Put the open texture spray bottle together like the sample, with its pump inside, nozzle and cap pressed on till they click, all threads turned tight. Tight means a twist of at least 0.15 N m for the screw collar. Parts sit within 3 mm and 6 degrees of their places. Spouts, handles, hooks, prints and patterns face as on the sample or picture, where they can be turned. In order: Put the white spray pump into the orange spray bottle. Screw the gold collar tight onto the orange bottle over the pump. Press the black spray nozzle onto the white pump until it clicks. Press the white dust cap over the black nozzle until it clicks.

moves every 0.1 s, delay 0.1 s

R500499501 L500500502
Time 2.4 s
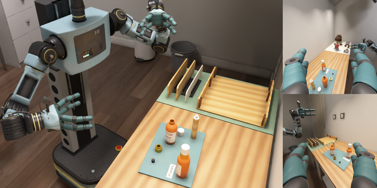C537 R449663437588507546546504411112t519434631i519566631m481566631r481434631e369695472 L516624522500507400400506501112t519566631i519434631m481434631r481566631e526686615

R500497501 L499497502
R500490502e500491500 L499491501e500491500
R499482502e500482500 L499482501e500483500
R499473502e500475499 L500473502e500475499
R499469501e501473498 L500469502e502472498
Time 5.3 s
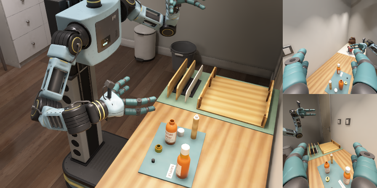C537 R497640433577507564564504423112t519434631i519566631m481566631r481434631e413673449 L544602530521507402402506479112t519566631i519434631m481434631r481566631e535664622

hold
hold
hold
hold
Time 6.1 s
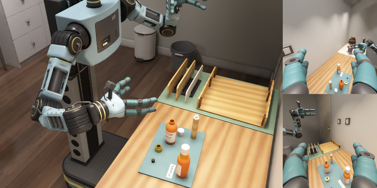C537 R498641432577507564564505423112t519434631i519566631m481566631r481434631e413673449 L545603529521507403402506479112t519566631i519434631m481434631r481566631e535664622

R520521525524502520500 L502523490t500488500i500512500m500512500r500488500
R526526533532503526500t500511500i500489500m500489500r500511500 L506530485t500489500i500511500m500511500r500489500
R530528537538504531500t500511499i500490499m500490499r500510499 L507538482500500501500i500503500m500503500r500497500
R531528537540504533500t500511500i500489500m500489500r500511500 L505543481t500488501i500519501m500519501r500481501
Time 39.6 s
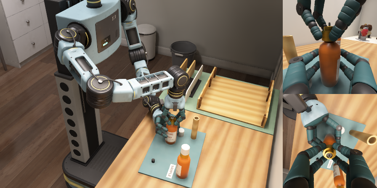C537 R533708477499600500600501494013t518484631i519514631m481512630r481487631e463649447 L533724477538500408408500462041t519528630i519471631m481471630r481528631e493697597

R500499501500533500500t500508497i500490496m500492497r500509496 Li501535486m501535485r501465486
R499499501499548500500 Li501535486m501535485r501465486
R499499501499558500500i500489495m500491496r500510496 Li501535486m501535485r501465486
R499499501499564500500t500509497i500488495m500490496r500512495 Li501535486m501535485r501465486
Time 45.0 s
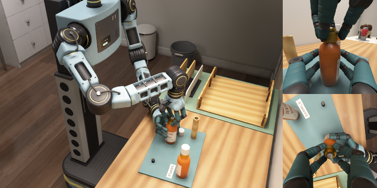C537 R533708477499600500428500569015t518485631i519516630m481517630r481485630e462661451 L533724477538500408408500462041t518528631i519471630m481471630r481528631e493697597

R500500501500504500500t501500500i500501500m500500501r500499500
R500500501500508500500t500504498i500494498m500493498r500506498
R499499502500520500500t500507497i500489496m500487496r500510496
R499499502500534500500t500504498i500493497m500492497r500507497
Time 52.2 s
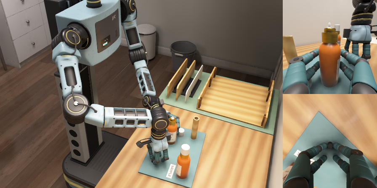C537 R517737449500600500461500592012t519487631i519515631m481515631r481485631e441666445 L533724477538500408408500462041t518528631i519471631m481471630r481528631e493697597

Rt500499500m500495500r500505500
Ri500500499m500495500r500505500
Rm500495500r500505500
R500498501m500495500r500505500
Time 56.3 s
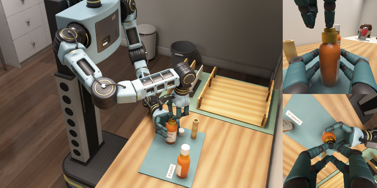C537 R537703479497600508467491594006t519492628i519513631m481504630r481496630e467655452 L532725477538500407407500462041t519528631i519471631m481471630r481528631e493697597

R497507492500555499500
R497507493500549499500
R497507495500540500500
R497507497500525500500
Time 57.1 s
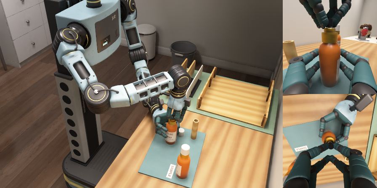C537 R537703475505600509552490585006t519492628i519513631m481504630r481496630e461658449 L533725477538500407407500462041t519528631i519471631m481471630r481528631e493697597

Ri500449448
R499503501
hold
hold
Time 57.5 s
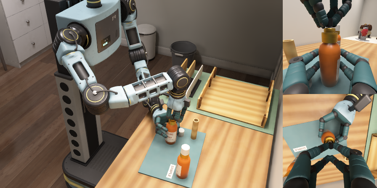C537 R537703475506599511551488585006t519492628i519514631m481504630r481496630e460659449 L533725477538500408408500462041t519528631i519471631m481471630r481528631e493697597

Rt500519490i500467480m500471479r500529479
Rt499500500i500500501m500501500r500501500
Rt500498500i500502500m500502500r500498500
Rt500496500i500503500m500504500r500496500
Rt500488501i500509499m500514500r500485500
Rt500478502i500516498m500519500r500480500
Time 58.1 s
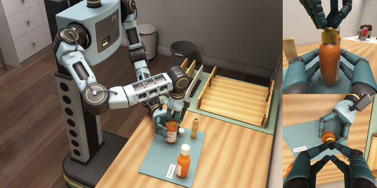C537 R537703475506599511551488585011t519490628i519517632m481508631r481493631e460659449 L533724477538500408408500462041t519528631i519471631m481471630r481528631e493697597

Rt500476502i500511499m500517500
Rt500490502i500505500m500511500r500489500
R500498501t500501501
hold
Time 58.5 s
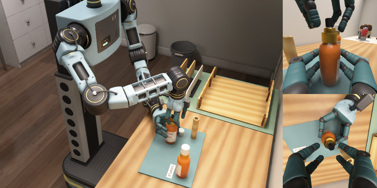C537 R537704475506599511551488585046t519467630i519529631m481525631r481475631e460659449 L533724477538500408408500462041t519528631i519471631m481471630r481528631e493697597

hold
Rr500499500
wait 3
R499499501
R499495501
R499488501
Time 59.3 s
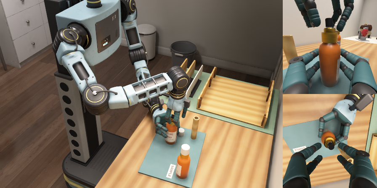C537 R537703475506599511551488585040t519472631i519528631m481527631r481472631e460659449 L533724477538500408408500462041t519528631i519471631m481471630r481528631e493697597

R499482501
R499479501
R500482501 L498497503
R500489501 L497494507
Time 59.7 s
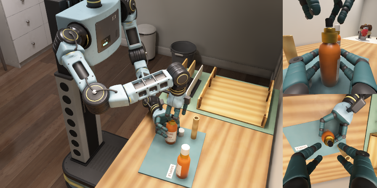C537 R537698475507599510551488585040t519472631i519528631m481527631r481472631e460657448 L533724477538500408408500462041t519528631i519471631m481471630r481528631e493697597

L494492515
R499498502 L491494525
L487497532
L486498535
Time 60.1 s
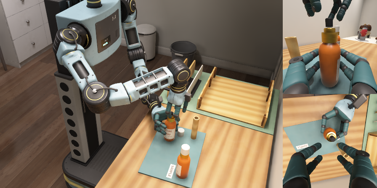C537 R537696474506599511551488585040t519472631i519528631m481527631r481472631e461656448 L531723481538500408408500462041t519528631i519471631m481471630r481528631e490698603

L486499533
L488499529
L491500521
hold
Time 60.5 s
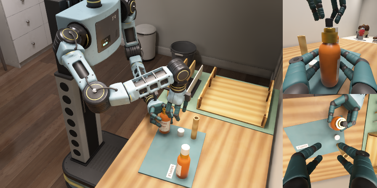C537 R537695475506599511551488585040t519472631i519528631m481527631r481472631e461656448 L526722493538501408408500462041t519528631i519471631m481471630r481528631e485699614

hold
hold
hold
R500494501500492499500t500497500i500502500m500503500r500497500
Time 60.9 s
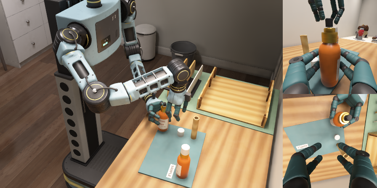C537 R537696475506599511551488585040t519472631i519528631m481527631r481472631e461656448 L525723496538500408408500462041t519528631i519471631m481471630r481528631e485699617

R500489502499483498500
R502485504497469497500t500498500
R503487507495457497500
R505495510495449497500i500501500
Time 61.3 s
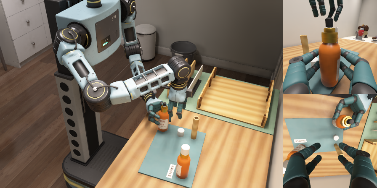C537 R537692475506599510528489595044t519470631i519530631m481530631r481470631e462654448 L525722496538500408408500462041t519528631i519471631m481471630r481528631e485699617

R506504511495445497500
R506510510495444496500
R505513509496444496500 L499499501
R504513508496444497500
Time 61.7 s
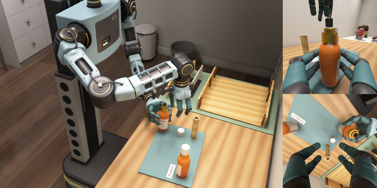C537 R539694479504600507462495592045t519470631i519530631m481530631r481470631e465652450 L525723496538500408408500462041t519528631i519471631m481471630r481528631e485699617

R504513508496444497500
R503513508496443498500
R503514507496443498500
R503514506496443498500
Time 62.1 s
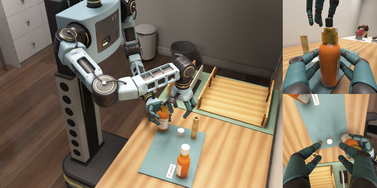C537 R541699481503600505411500546045t519470631i519530631m481530631r481470631e468652451 L525722496538500408408500462041t519528631i519471631m481471630r481528631e485699617

R503515506497443498500
R503515507497443499500
R503516507497444500500
R504517507497444500500
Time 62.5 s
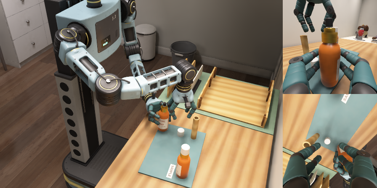C537 R542704483501600503402502478045t519470631i519530631m481530631r481470631e470651453 L525722496538500408408500462041t519528631i519471631m481471630r481528631e485699617

R504521508498446500500
R505531509499457500500
R505540511499471500500
R504541509499485500500
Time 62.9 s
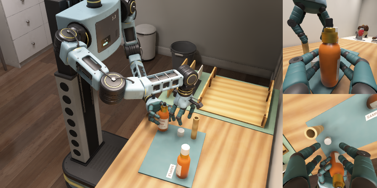C537 R544714486500600501432500426045t519470631i519530631m481530631r481470631e473652456 L525722496538500408408500462041t519528631i519471631m481471630r481528631e485699617

R503535506500494499500
R501523504
R500512502
R499505501
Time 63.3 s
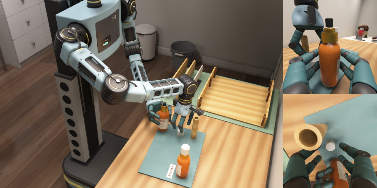C537 R545725488500600500439500421045t519470631i519530631m481530631r481470631e475657461 L525722496538500408408500462041t519528631i519471631m481471630r481528631e485699617

Lt499478493i501535486m501534486r501465485
Li501535486m501534486r501465485
Li501535486m501535486r501465485
Li501535486m501535486r501465485
Li501535486m501535486r501465485
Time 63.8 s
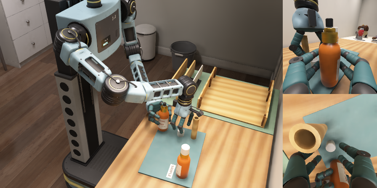C537 R545726488500600500439500421045t519470631i519530631m481530631r481470631e475657461 L525722496538500408408500462041t518528631i519471631m481471630r481528631e485699617

Li501535486m501535486r501465485
Li501535486m501535486r501465485
Li501535486m501535486r501465485
R499500500
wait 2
R498506499t500512500i500488500m500489500r500512500
R498513498
R498519499t500512500i500488500m500489500r500512500
R499518500t500511500i500488500m500489500r500512500
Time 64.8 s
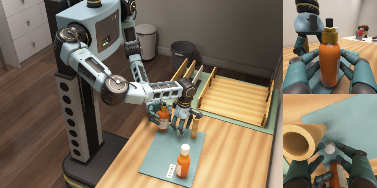C537 R545729487500600500439500421026t519480631i519521631m481522631r481478631e475658461 L525722496538500408408500462041t518528631i519471631m481471630r481528631e485699617

R499513500t500503499i500495499m500497499r500504499
Rt500506498i500490497m500491497r500509497
Rt500502500i500497500m500496500r500503500
R499499501t500503500i500496499m500497500r500504499
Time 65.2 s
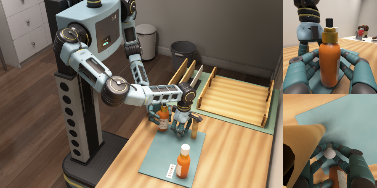C537 R545733487500600500439500421009t519487630i519512630m481514629r481487630e475660463 L525722496538500408408500462041t518528631i519471631m481471630r481528631e485699617

Rt500505499i500493498m500494499r500507498
Rt500507497i500488495m500490496r500511495
hold
Rr500509496
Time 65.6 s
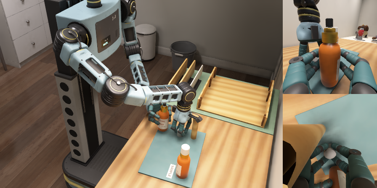C537 R545733487500600500439500421004t519490630i519510630m481511630r481489629e475660463 L525722496538500408408500462041t518528631i519471631m481471630r481528631e485699617

hold
hold
R499490500
R499479500500499500500
R497464498500497500500
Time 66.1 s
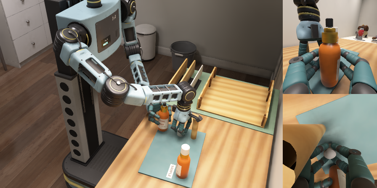C537 R545732487500600500439500421004t519490629i519510630m481511629r481490629e475660462 L525722496538500408408500462041t518528631i519471631m481471630r481528631e485699617

R493454496500493500500
R489445493500489500500
R485440490500486501500
R483437488500485501500
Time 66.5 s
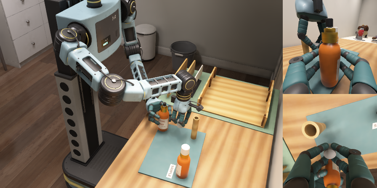C537 R543715485501600500447501415004t519490629i519510630m481511629r481490629e472654456 L525722496538500408408500462041t518528631i519471631m481471630r481528631e485699617

R481438487500484501500
R480439486500485501500
R480445486500487501500
R484463488500491501500
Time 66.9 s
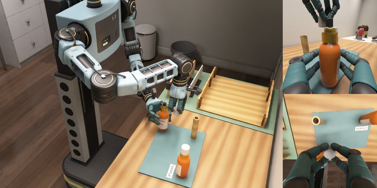C537 R536693480501600500463501407004t519490629i519510630m481511629r481490629e467645449 L525722496538500408408500462041t518528631i519471631m481471630r481528631e485699617

R488482492500494501500
R493497496
R497502499
R499503500
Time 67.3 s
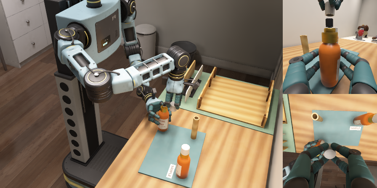C537 R533687477500600500470500405004t519490629i519510630m481511629r481490629e464641445 L525722496538500408408500462041t518528631i519471631m481471630r481528631e485699617

hold
hold
hold
L503499492
L507499482
